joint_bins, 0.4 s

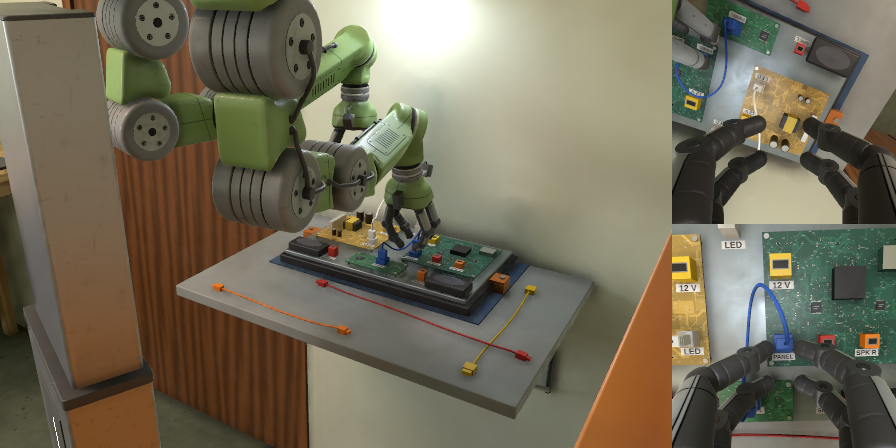R joints -30 3 64 31 30 -102 129, 550 69 87, 20 8 -98, 39 -92 0, 16, tips 18 -16 146, 18 16 147, -18 17 146, -18 -17 146. L joints 5 -9 87 35 60 -148 8, 522 237 201, 0 0 -100, -68 73 0, 32, tips 18 24 146, 18 -24 146, -18 -24 146, -18 24 146. Torso joints 827. Base. Camera -249 -852 618, 51 77 -38, 83 -55 0

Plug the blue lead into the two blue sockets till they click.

128 128 127 128 127 129 128 9 128 131 128 128 125 128 128 124 128 128 132 128 128 128 128 128 128 128 128 64 128 128 128 128 128 128 128 128 128 128 128 128 128 128 128 128
